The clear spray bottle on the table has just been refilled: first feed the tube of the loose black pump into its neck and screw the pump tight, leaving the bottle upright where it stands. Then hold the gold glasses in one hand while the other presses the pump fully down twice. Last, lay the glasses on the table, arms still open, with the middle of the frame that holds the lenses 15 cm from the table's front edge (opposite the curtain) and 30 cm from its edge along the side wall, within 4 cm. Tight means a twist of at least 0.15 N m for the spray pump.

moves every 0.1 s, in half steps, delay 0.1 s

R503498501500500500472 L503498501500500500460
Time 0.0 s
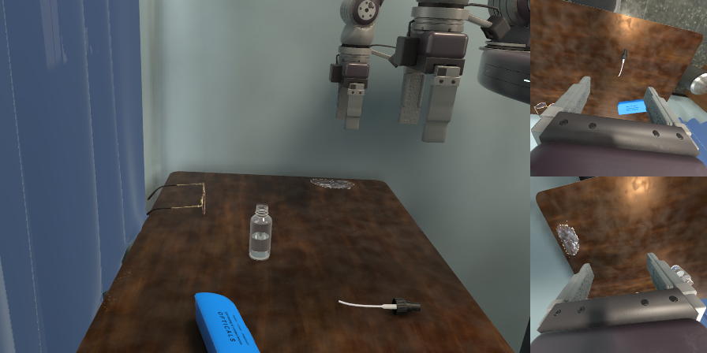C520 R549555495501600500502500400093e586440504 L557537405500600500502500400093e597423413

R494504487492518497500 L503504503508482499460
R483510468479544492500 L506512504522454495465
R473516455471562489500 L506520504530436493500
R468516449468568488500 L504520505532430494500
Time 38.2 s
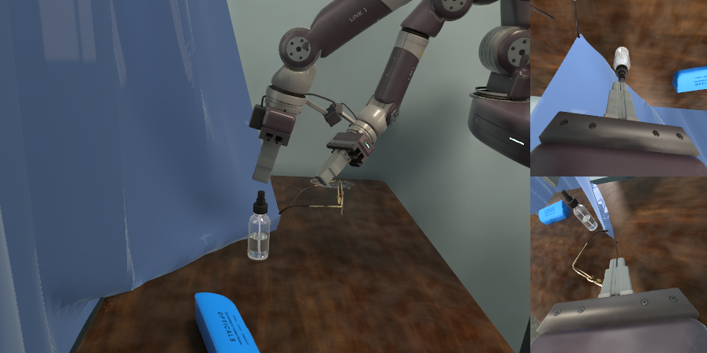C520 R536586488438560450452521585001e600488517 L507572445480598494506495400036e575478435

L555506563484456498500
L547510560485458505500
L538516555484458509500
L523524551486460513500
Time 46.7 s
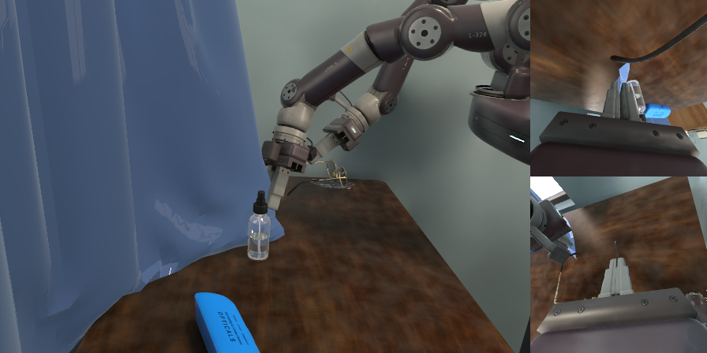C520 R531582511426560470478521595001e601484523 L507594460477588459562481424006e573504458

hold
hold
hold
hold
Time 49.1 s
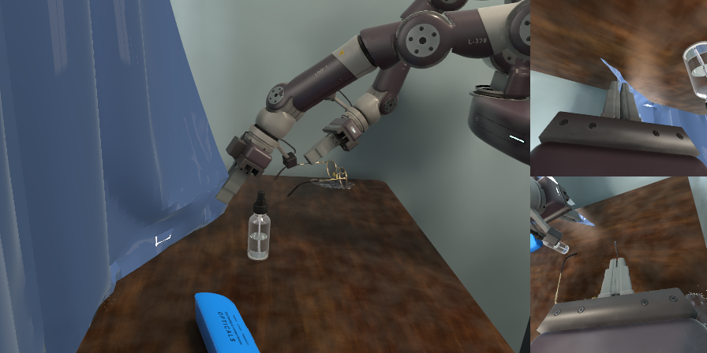C520 R531582511426560470478521595001e601484523 L483592464448584486526500404035e569507451

L502498499
L503494497
L515474495
L531452490
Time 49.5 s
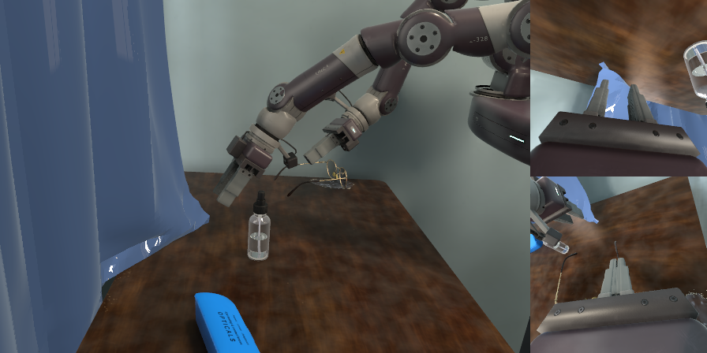C520 R530582511426560470478521595001e601484523 L484590463447584486525500403036e570504450

L539438489
L537442490
L524464494
L509488496
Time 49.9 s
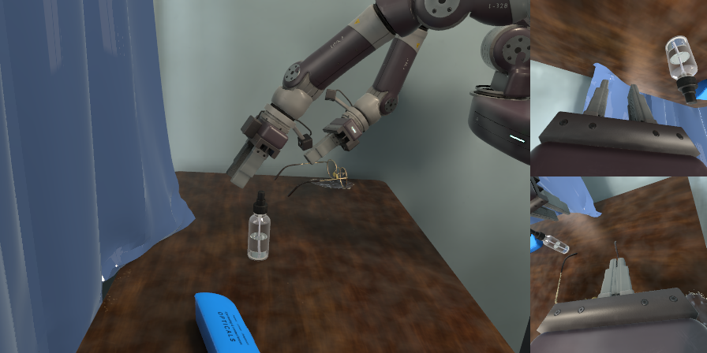C520 R531582511426560470478521595001e601484523 L490580462447584487525500403036e574490449

hold
hold
hold
hold
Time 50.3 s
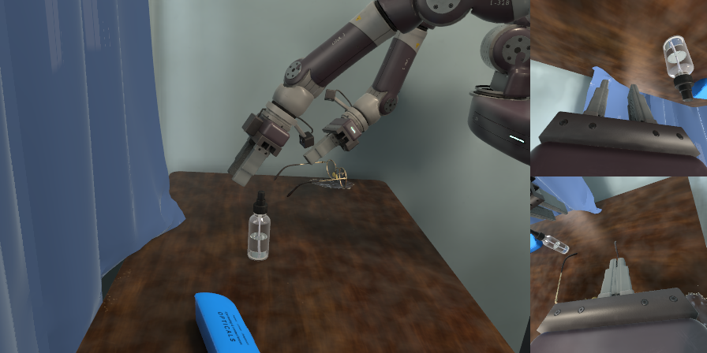C520 R531582511426560470478521595001e601484523 L490580462447584486525500403036e574490449

hold
hold
hold
hold
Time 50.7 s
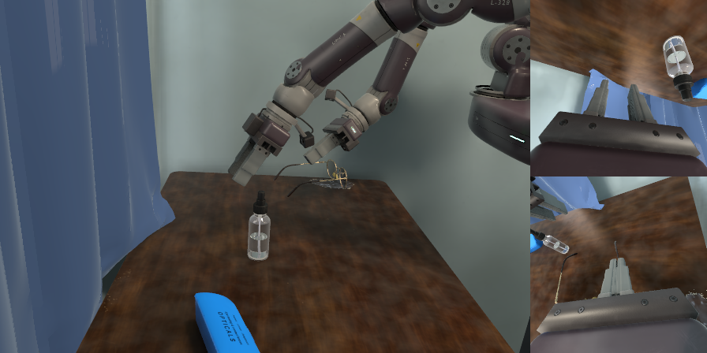C520 R531582511426560470478521595001e601484523 L490580462448584486525500403036e574490449

hold
hold
hold
hold
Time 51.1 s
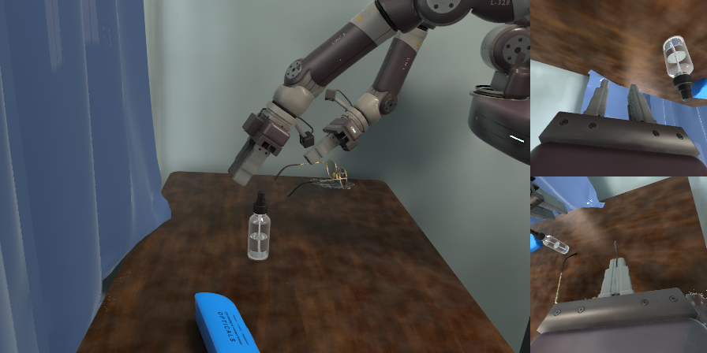C520 R531582511426560470478521595001e601484523 L490580462447584486525500403036e574490449

hold
L518476472501514487464
L535454442501528473500
L541450425504534470500
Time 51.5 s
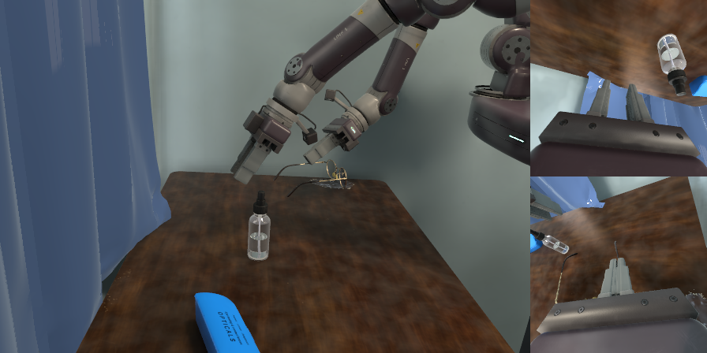C520 R530582511426560470478521595001e601484523 L494575456454588491516498401000e574482444

L537464422503534468500
L532482420503534468500
L525496425502532471500
L515500451503520481500
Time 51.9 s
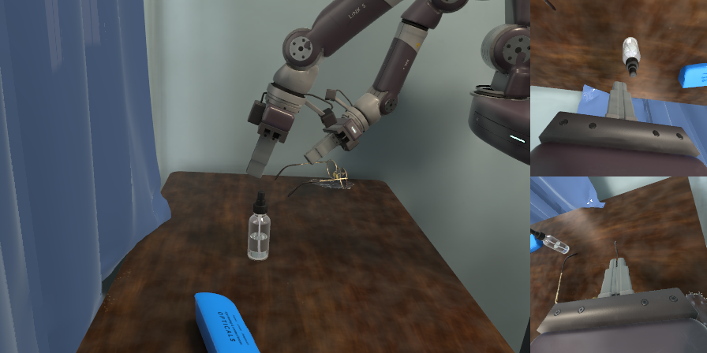C520 R531582511426560470478521595001e601484523 L500571440473596502492499400000e573475432

L509500481
hold
hold
L497510503
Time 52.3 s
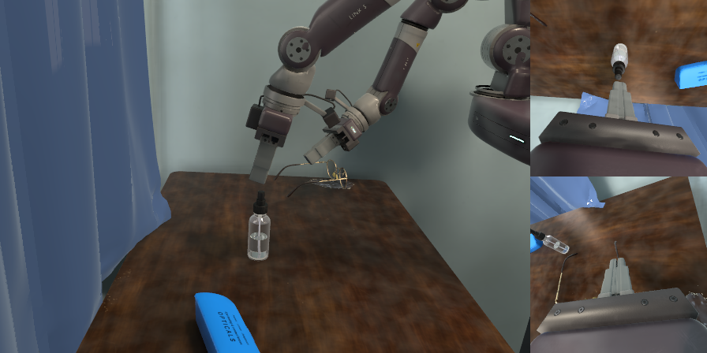C520 R531582511426560470478521595001e601484523 L501571438476597503489500401000e572475430

L494522505
L495526504
L501522502
L503520501
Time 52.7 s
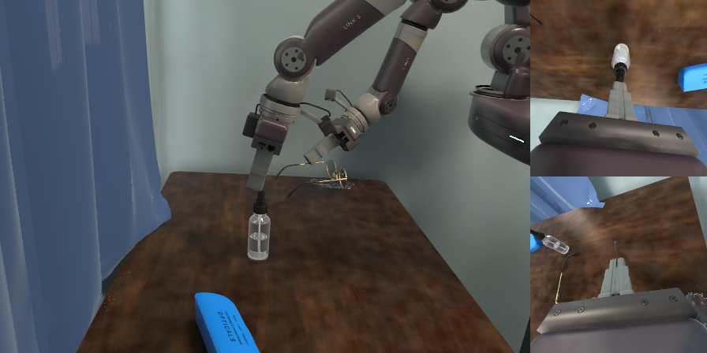C520 R531582511426560470478521595001e601484523 L500576438476597503489500401000e570479430

L504522500
L502526499
L502526499
hold
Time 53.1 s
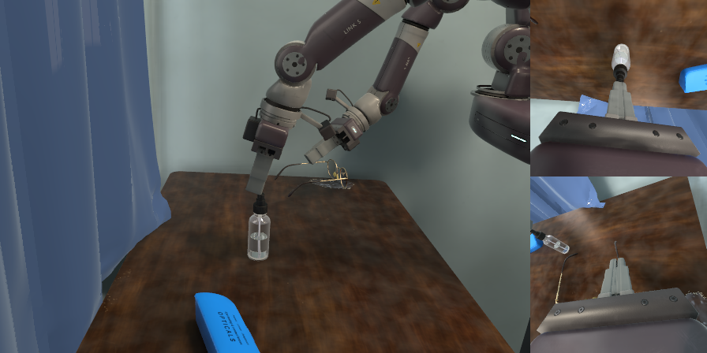C520 R531582511426560470478521595001e601484523 L499577439475597503489500401000e570481431

hold
L504528500
L504532500
hold
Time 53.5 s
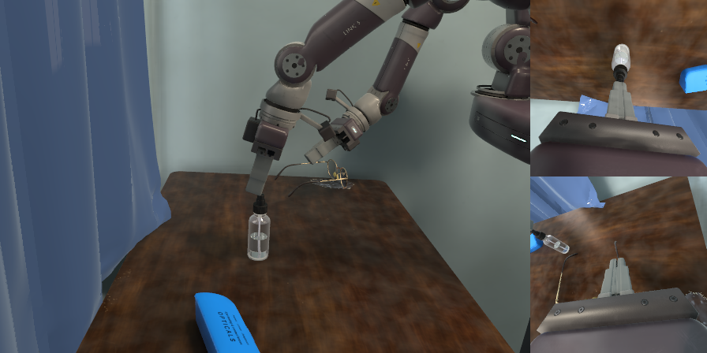C520 R531582511426560470478521595001e601484523 L499577439475597503489500401000e570481431

L504530498
hold
hold
L504534500
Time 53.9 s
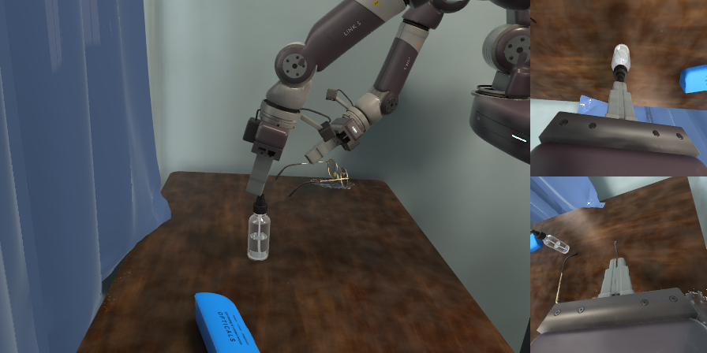C520 R531582511426560470478521595001e601484523 L500577439475597503489500401000e570481431

L504538500
hold
R497500499
hold
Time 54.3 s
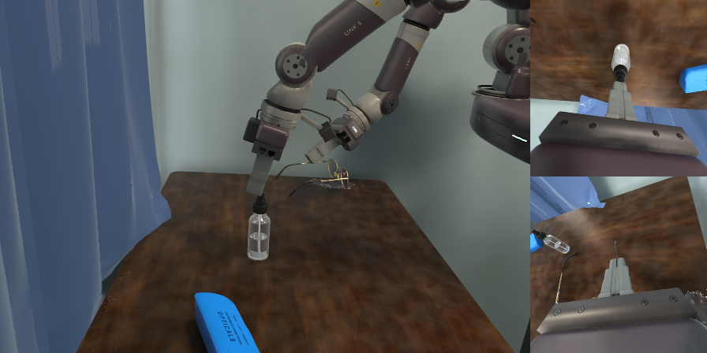C520 R531582511426560470478521595001e601484523 L500577439475597503489500401000e570481431

hold
L504522498
L504508498
L504492500
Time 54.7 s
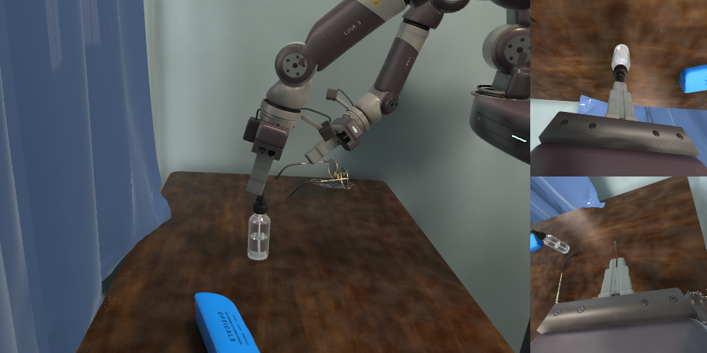C520 R531582511426560470478521595001e601484523 L500576438476597503489500401000e570480430

L504482500
L503486501
L502490499
L504512498
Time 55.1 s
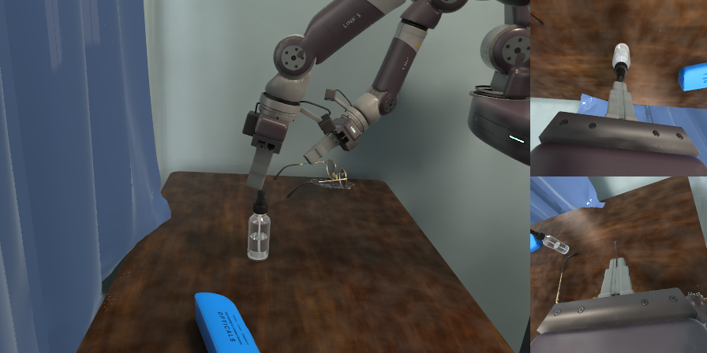C520 R531582511426560470478521595001e601484523 L500574439476597503489500401000e571478430

L502528499
L502528499
R500500500 L504526498
L502530499
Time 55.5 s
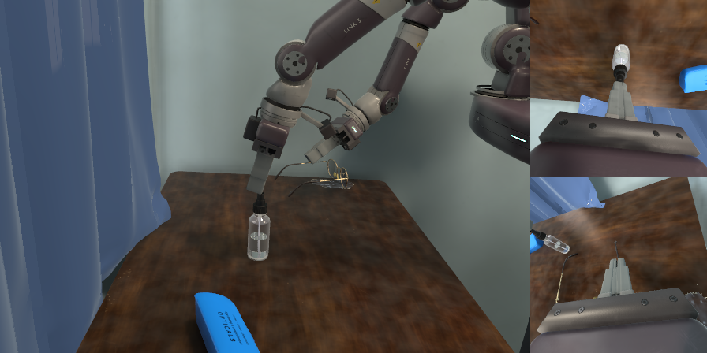C520 R531582511426560470478521595001e601484523 L500576439475597503489500401000e570480430

L500532500
L502534499
L504534498
hold
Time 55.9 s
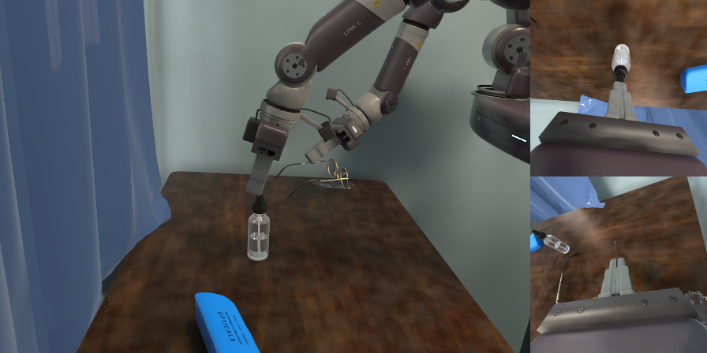C520 R531582511426560470478521595001e601484523 L500577439475597503489500401000e570481431

hold
hold
L502516499
L502498499
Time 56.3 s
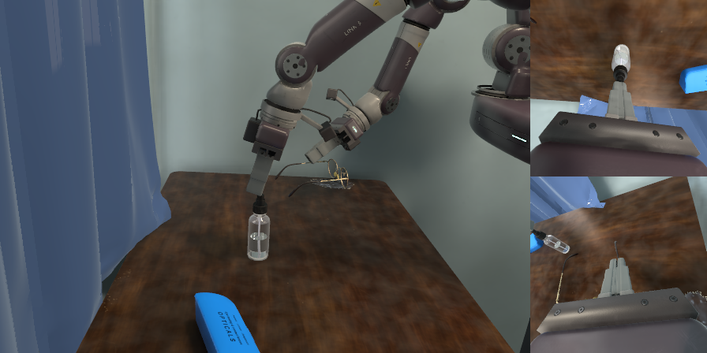C520 R531582511426560470478521595001e601484523 L500576439476597503489500401000e570481431

L502486499
R502500490500498500500 L504474500500500500540
R514508452502482504500 L519450498501500502540
R527520413503466507500 L540430495501500502540
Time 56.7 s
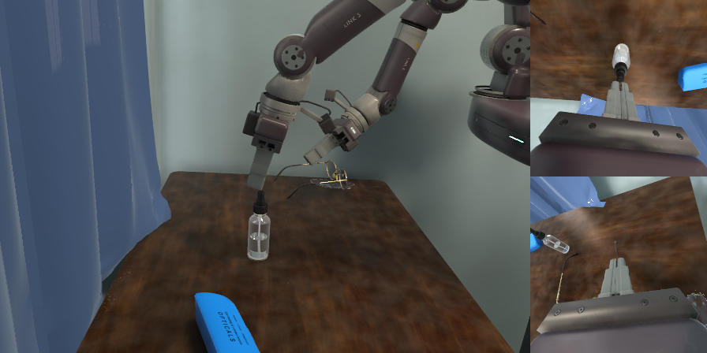C520 R532584504428560464470520593001e601485522 L502569438476597503489500401043e573475430

R527532413503468507500 L559426491500500500516
R521540435501476506500e439528486 L566436490e529456496
R517544451500480504500 L543458494
R512544459502484504500 L517486499
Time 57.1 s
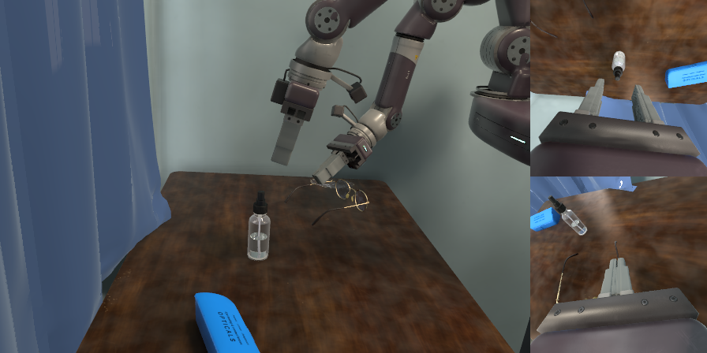C520 R536591492432557454455517588001e592491518 L512558437476597503489500401050e583462429

R508540474501490502500 L504496500
R505536491
R504520500
R503506501
